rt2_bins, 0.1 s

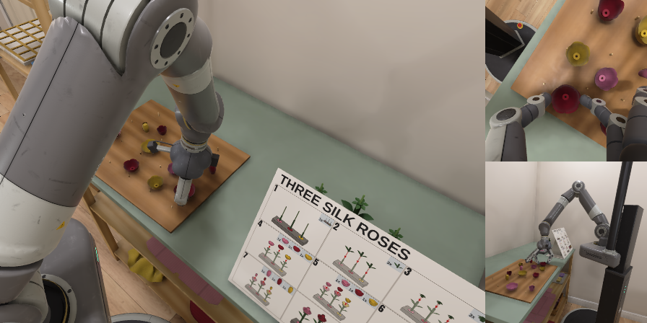R 386 287 43, -17 12 -98, 51 86 1, 52, tips 0 -39 176, 30 123 159, 0 36 178, -30 125 157. Camera 268 -271 764, 31 60 -74, 91 -42 3

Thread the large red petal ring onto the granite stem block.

0 128 128 128 128 128 128 197 128 131 127 128 125 131 128 124 126 128 127 129
